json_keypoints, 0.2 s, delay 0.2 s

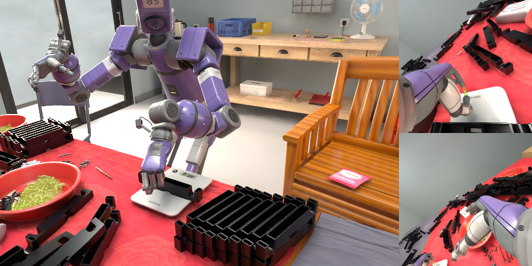R 552 -102 324, 24 89 -38, 95 -29 -9, 96, tips 15 -12 123, 21 106 124, 4 106 125, -13 107 122. L 611 352 63, 0 2 -100, -93 -36 -1, 14, tips 18 -27 106, 18 -67 108, 6 -44 66, -10 -42 59. Camera 1169 873 557, -77 -50 -40, -53 85 -3
{"right": {"points": [523.3, -209.5, 369.3, 496.6, -85.3, 328.9, 607.0, -119.3, 318.3], "thumb": [14.9, -12.0, 123.1], "index": [21.1, 105.6, 124.2], "middle": [3.9, 106.3, 125.3], "ring": [-12.6, 106.7, 121.6]}, "left": {"points": [610.6, 350.4, 183.5, 595.4, 346.4, 63.3, 626.8, 358.5, 63.6], "thumb": [17.5, -26.7, 105.9], "index": [17.8, -67.1, 107.5], "middle": [6.3, -43.6, 66.2], "ring": [-10.0, -41.9, 59.0]}}

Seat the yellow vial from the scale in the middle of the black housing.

{"right": {"points": [523.7, -209.4, 369.2, 497.1, -85.2, 328.8, 607.5, -119.2, 318.1]}, "left": {"points": [594.9, 345.7, 183.0, 575.1, 340.1, 63.8, 595.5, 362.3, 63.2], "thumb": [17.7, -29.1, 105.1], "index": [18.2, -64.2, 106.5], "middle": [6.3, -43.7, 66.1], "ring": [-9.9, -41.9, 59.0]}}
